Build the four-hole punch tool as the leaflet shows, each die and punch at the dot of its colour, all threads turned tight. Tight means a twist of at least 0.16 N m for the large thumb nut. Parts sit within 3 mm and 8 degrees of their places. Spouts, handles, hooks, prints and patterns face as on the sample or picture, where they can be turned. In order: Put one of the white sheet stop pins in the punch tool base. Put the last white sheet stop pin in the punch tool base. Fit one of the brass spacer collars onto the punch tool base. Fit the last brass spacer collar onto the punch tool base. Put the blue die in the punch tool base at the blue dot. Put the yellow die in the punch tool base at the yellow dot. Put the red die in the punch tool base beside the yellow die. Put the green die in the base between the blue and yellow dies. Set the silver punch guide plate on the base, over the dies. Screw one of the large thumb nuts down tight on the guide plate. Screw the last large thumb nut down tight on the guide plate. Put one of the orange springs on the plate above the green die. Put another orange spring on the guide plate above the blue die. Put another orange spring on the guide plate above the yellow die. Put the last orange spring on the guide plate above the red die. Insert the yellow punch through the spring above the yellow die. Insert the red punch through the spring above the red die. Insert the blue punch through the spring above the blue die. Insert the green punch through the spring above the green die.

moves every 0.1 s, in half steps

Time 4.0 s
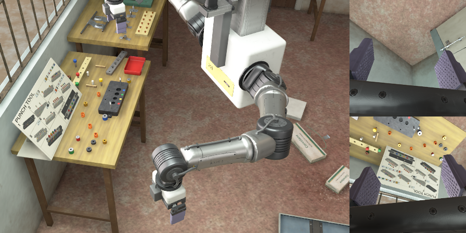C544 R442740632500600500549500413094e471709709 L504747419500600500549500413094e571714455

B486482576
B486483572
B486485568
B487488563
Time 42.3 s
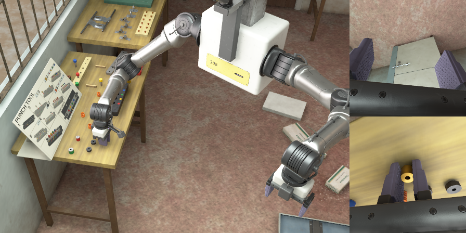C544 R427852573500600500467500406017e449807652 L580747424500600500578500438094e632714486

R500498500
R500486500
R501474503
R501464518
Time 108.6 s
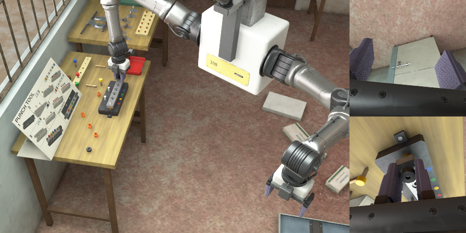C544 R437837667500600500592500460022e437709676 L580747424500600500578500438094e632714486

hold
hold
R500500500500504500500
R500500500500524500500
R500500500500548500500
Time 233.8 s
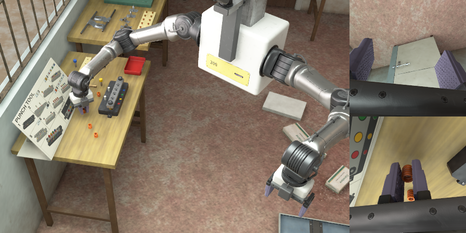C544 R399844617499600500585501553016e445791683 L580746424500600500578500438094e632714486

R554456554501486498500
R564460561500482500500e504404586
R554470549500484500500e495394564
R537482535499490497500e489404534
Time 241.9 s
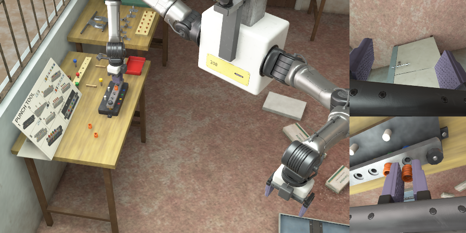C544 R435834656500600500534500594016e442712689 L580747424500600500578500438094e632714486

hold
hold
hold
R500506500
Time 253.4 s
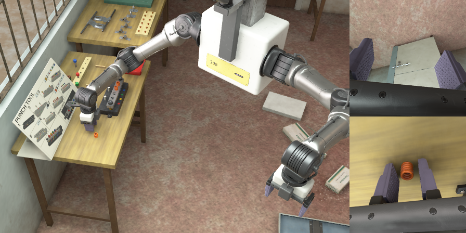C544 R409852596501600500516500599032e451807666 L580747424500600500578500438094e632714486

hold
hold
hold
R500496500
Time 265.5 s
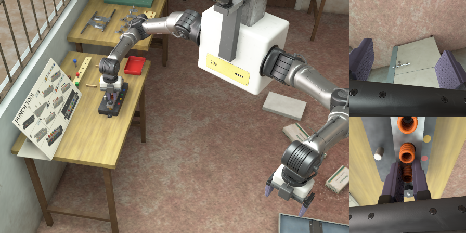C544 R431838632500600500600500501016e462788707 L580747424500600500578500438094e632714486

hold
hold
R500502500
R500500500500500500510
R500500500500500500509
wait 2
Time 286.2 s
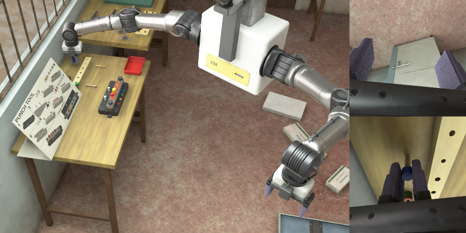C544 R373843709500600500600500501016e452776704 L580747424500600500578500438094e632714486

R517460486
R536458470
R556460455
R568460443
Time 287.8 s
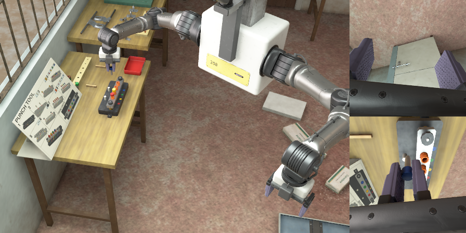C544 R427820663499600501600501501016e482784723 L580747424500600500578500438094e632714486

R541512464e498500499
R521518479
R508514493
hold
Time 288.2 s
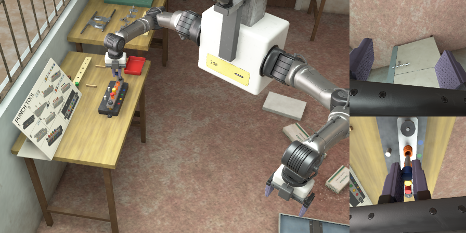C544 R435823657500600500600500501016e482784723 L580747424500600500578500438094e632714486

hold
hold
R499508497
R499514497
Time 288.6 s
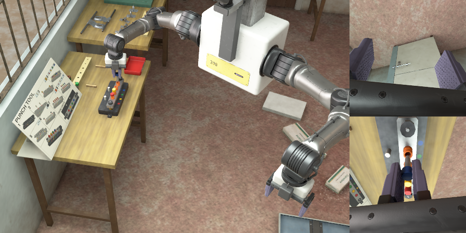C544 R435824656500600500600500501016e482785723 L580747424500600500578500438094e632714486

R499512497
R500508500
R500506500
R500508500
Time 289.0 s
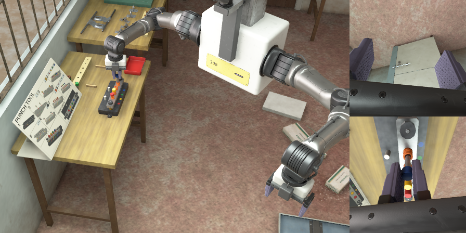C544 R435826656500600500600500501016e482785722 L580747424500600500578500438094e632714486

R500516500
R500522500
R500526500
R500526500
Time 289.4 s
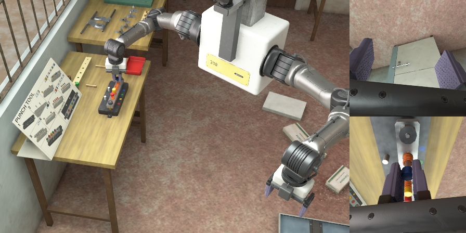C544 R435830656500600500600500501016e483786722 L580747424500600500578500438094e632714486

R500526500
R500524500
R500514500
hold
hold
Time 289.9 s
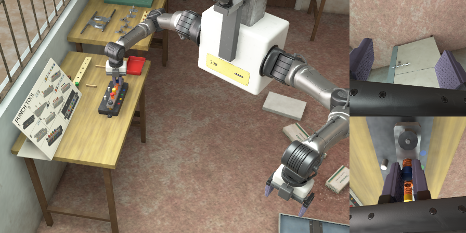C544 R435834656500600500600500501016e483787722 L580747424500600500578500438094e632714486

R500502500
R500502500500500500510
R500502500500500500509
hold
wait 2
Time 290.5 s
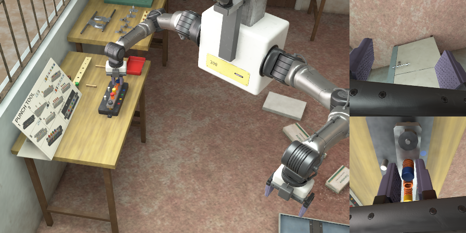C544 R435835656500600500600500501025e483787722 L580747424500600500578500438094e632714486

hold
R500496500
R500482500
R500468500
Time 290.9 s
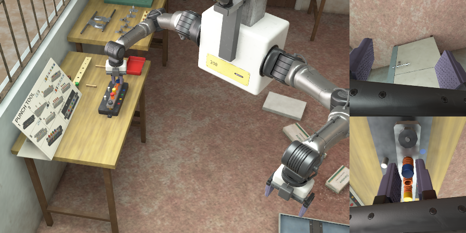C544 R435832656500600500600500501025e483787722 L580747424500600500578500438094e632714486

R496464500498500499500
R486466502498502499507
R460474506496508500500
R435482507493512501500
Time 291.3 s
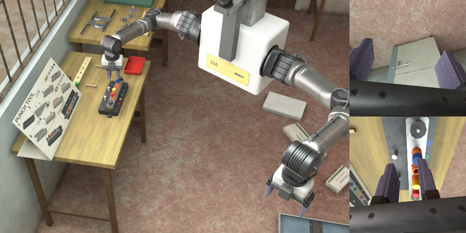C544 R429826657500600498600500497032e481785722 L580747424500600500578500438094e632714486

R414490509491516500500
R405498511488518501500
R402504512488520501500
R402510512488520503500
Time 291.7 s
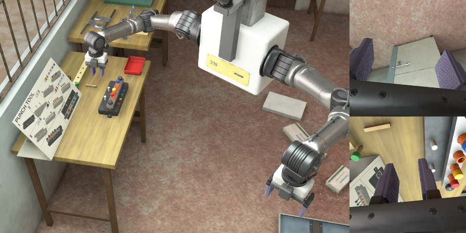C544 R409825659499599489599500483032e473785717 L580747424500600500578500438094e632714486

R400516511489520504500
R402520512489520504500
R409524511489518504500
R423528509492514503500
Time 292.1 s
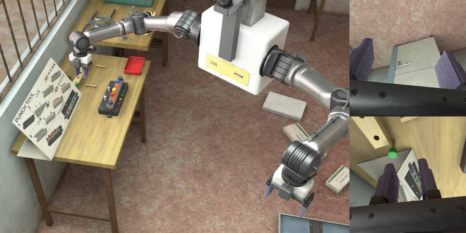C544 R388830662495598482595500470032e464784711 L580747424500600500578500438094e632714486

R451530506497510503500
R477528502
R493520501499502502500
hold
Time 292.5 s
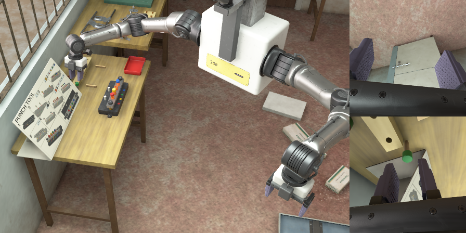C544 R383835663493598481594500467032e460785707 L580747424500600500578500438094e632714486

hold
hold
R503518499
R503534499
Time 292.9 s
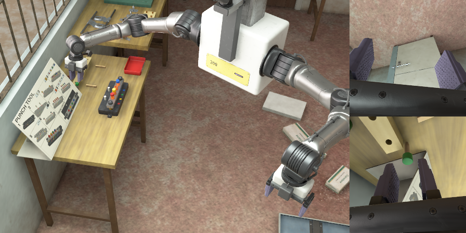C544 R384837662493598481594500467032e460785707 L580747424500600500578500438094e632714486

R500540500
R499534502
R498520499
hold
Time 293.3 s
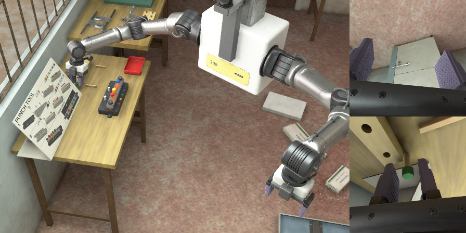C544 R384843662493598481594500467032e460788705 L580747424500600500578500438094e632714486

R500500500
R500500500500500500468
hold
R500500500
hold
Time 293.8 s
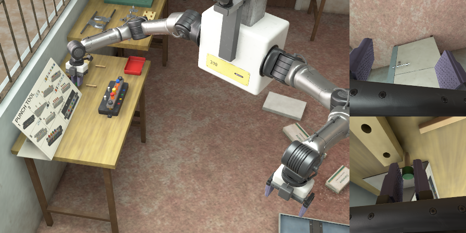C544 R383843662493598481594500467017e460788705 L580747424500600500578500438094e632714486

hold
hold
R500496500
R500482500
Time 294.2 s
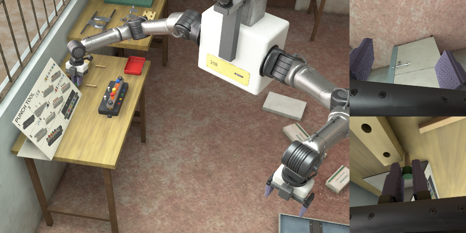C544 R384842662493598481594500467016e460788705 L580747424500600500578500438094e632714486

R500466500
R500456500
R505452498
R527454495500498500500
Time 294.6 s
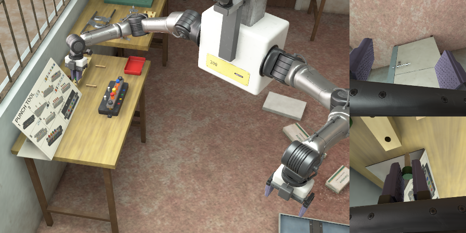C544 R385833662493598481594501467016e460785707 L580747424500600500578500438094e632714486

R550456488500494500500
R575460480498492499500
R591462476498490499500e548508533
R600466474501490498500
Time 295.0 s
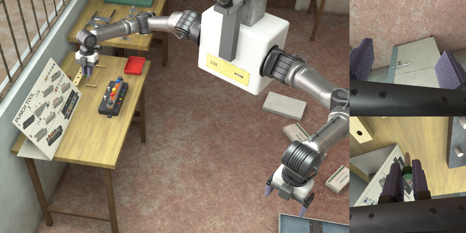C544 R399825658493598480596501472016e469786714 L580747424500600500578500438094e632714486

R603470473501490498500
R603476473498490499500
R603482473498490499500
R596490474501490498500
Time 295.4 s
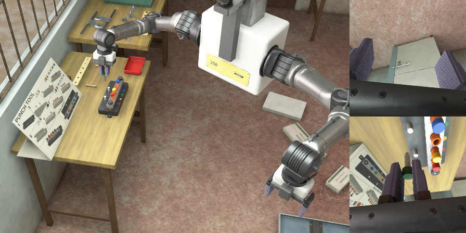C544 R424819652495598480598501480016e480789719 L580747424500600500578500438094e632714486

R583500477501490498500
R555512486
R528520493498496499500
R509514495
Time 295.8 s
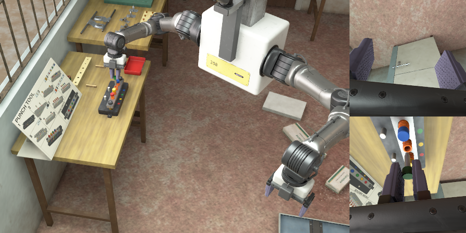C544 R434822649496598480599500484016e486791721 L580747424500600500578500438094e632714486

hold
R500500500
hold
R500502500
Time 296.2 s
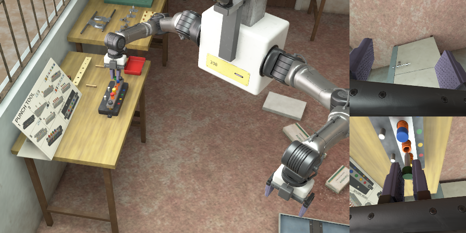C544 R434822649496598479599500484016e487792721 L580747424500600500578500438094e632714486

R498508499
R498512499
R500512500
R500510500
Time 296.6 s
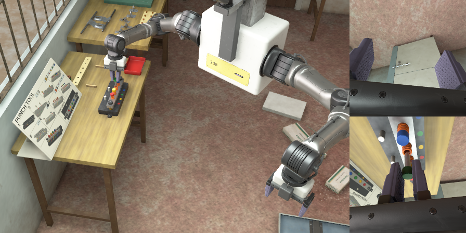C544 R434824649496598479599500484016e487792720 L580747424500600500578500438094e632714486

R500508500
R500508500
R500514500
R500522500
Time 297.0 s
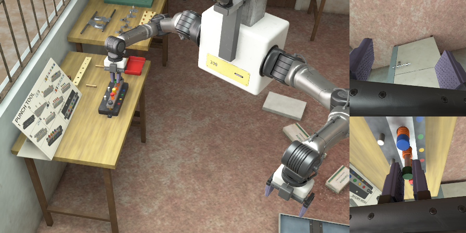C544 R434827649496598479599500484016e488793720 L580747424500600500578500438094e632714486

R500524500
R500524500
R500526500
R500524500
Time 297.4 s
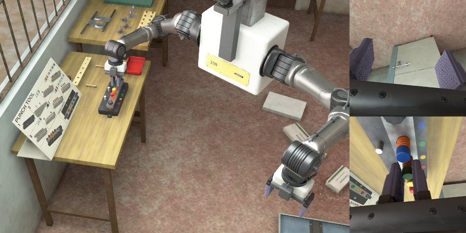C544 R434833649496598479599500484016e489794720 L580747424500600500578500438094e632714486

R502514501
hold
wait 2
R500502500501502498510
R500502500501502498509
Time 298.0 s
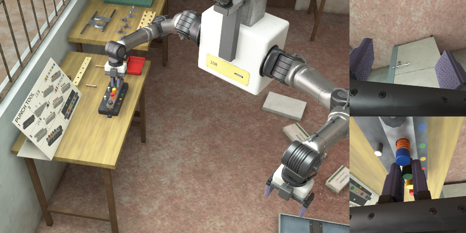C544 R434833649497598479599500484016e489794720 L580747424500600500578500438094e632714486

hold
hold
R500496500
R500484500
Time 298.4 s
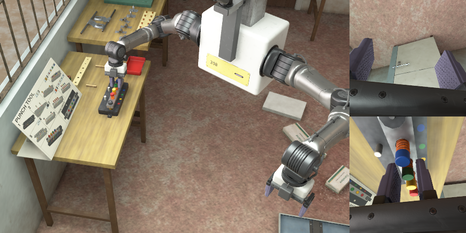C544 R434834649497598479599500483026e489795720 L580747424500600500578500438094e632714486

R500468500
R500448500
R500430500500500500535
R499420502
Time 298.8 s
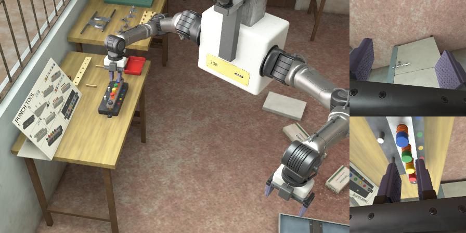C544 R434823649497598479599500483025e487792720 L580747424500600500578500438094e632714486

R499422502
R500440500
R501460498
R501480498
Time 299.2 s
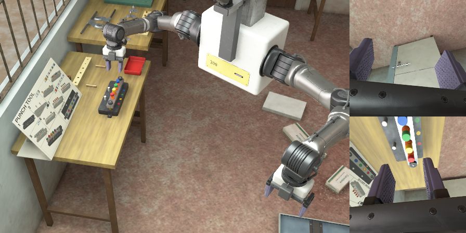C544 R434810649497598479599500483045e482788721 L580747424500600500578500438094e632714486

hold
hold
hold
hold
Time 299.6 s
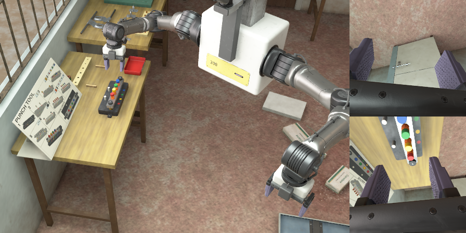C544 R434808649497598479599500483060e482788721 L580747424500600500578500438094e632714486

hold
hold
hold
hold
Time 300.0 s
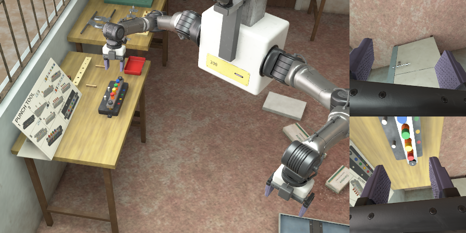C544 R434808649497598479599500483060e482788721 L580747424500600500578500438094e632714486

hold
hold
hold
hold
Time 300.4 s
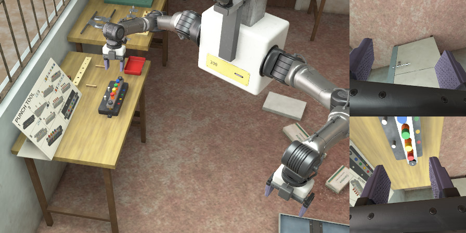C544 R434808649497598479599500483060e482788721 L580747424500600500578500438094e632714486

done
